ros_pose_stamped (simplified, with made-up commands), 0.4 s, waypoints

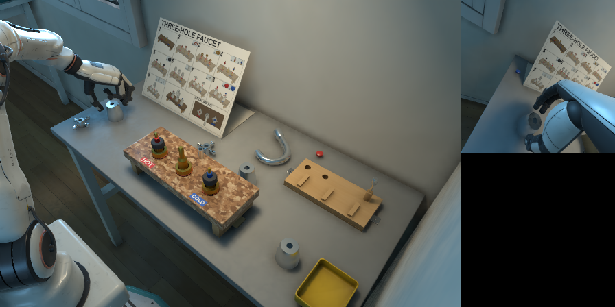R 551 451 67, 0 0 -100, 95 -30 0, 63, tips 22 24 176, 34 108 178, 9 109 178, -14 57 93, -30 56 84. Base. Camera 86 -519 777, 54 47 -70, 66 -76 -1
pose: {position: {x: 0.5515, y: 0.4509, z: 0.0666}, orientation: {x: -0.808, y: -0.590, z: 0.000, w: 0.001}}
gripper: {position: 0.0633}
thumb: {thumb_x: 0.0215, thumb_y: 0.0240, thumb_z: 0.1762}
index: {index_x: 0.0339, index_y: 0.1084, index_z: 0.1777}
middle: {middle_x: 0.0091, middle_y: 0.1087, middle_z: 0.1777}
ring: {ring_x: -0.0139, ring_y: 0.0570, ring_z: 0.0935}
little: {little_x: -0.0301, little_y: 0.0557, little_z: 0.0844}
base: {forward: 0.0000, left: 0.0000, turn_left: 0.000}

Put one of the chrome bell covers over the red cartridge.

pose: {position: {x: 0.5518, y: 0.4514, z: 0.0497}, orientation: {x: -0.807, y: -0.590, z: 0.000, w: 0.001}}
gripper: {position: 0.0629}
index: {index_x: 0.0338, index_y: 0.1075, index_z: 0.1777}
middle: {middle_x: 0.0091, middle_y: 0.1087, middle_z: 0.1776}
ring: {ring_x: -0.0140, ring_y: 0.0571, ring_z: 0.0928}
little: {little_x: -0.0302, little_y: 0.0562, little_z: 0.0839}
base: {forward: -0.0001, left: 0.0000, turn_left: 0.000}
